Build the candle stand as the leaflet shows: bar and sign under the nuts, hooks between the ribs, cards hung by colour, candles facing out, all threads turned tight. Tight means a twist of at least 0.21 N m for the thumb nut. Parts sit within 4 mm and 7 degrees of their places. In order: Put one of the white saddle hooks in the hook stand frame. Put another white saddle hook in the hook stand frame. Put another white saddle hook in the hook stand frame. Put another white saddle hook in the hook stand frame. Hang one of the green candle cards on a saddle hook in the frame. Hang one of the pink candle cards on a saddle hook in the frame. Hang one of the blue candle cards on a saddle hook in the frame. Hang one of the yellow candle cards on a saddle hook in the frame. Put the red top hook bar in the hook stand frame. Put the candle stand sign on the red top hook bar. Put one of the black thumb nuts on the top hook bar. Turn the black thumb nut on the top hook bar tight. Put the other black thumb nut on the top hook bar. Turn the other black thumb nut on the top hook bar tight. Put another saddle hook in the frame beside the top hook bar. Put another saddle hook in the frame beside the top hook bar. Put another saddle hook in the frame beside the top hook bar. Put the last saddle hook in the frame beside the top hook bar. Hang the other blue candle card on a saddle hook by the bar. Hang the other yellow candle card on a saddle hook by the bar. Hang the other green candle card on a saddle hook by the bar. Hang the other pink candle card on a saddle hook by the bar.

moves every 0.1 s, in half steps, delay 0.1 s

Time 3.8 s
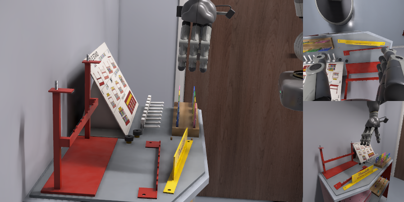C516 R536563592500600500480500402152t500408676i530590678m500590678r470590678e614467646

hold
B500500503
B498500509
B496500519
B495500528
B494500537
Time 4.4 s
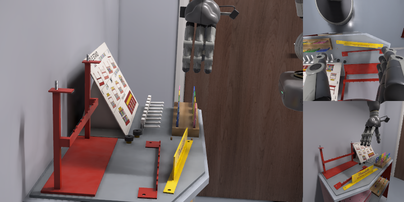C516 R539563587500600500484500401152t500408676i530590678m500590678r470590678e615467645

R500500498 B492500545
B490500552
B489499559
B488499565
B487499570
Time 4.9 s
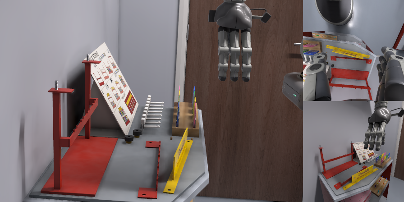C516 R559563564500600500504500400152t500408676i530590678m500590678r470590678e622467637

R502500500 B486499573
B486499576
B485499579
R500500500 B485499580
B485499580
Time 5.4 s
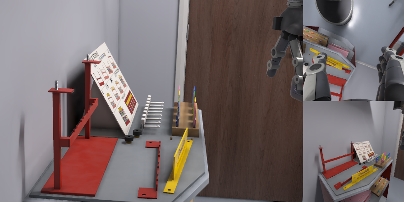C516 R596563538500600500533500405152t500408676i530590678m500590678r470590678e635467626

B486499578
B486499576
B486499572
B487499568
B489499562
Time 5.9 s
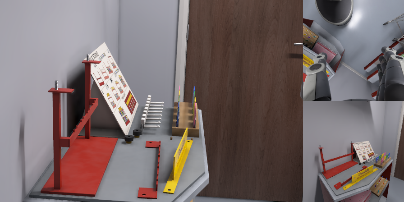C516 R639563524500600500559500419152t500408676i530590678m500590678r470590678e651467619

B490499556
B491499549
B492499542
R498498501 B493500533
B495500524
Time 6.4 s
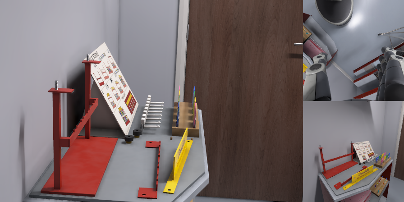C516 R669563522500600500573500432152t500408676i530590678m500590678r470590678e663467618

R496500499 B497500516
R496500499
B506500504
B516500507
B528500514
